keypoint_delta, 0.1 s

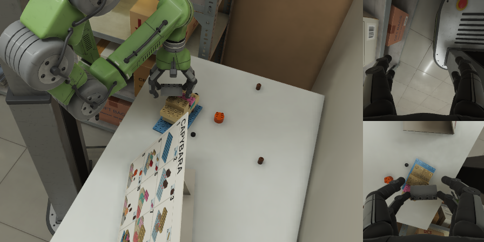R 25 858 777, 1 99 -13, -100 0 -3, 74, tips 18 -45 146, 18 45 146, -18 37 147, -18 -37 147. L -289 1291 1083, -9 99 12, 8 13 -99, 126, tips 18 74 147, 18 -74 147, -18 -74 147, -18 74 147. Base. Camera 1815, 5 79 61, 100 -6 0

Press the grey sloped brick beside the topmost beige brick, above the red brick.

R503502478491501475487499524t500499500i500500500m500485497r500515497 L500500500500500500500500500 B500500500
